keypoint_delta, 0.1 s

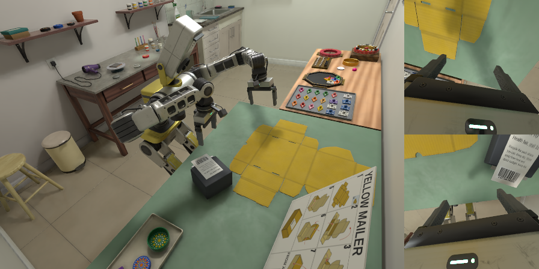R -28 540 684, 0 100 0, -47 0 -88, 110. L 253 554 922, 18 98 -10, -80 20 56, 110. Base. Camera 672, -6 62 78, 100 10 0

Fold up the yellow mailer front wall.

R498499501502500500502500500 L498499501501500499501499499 B513500500
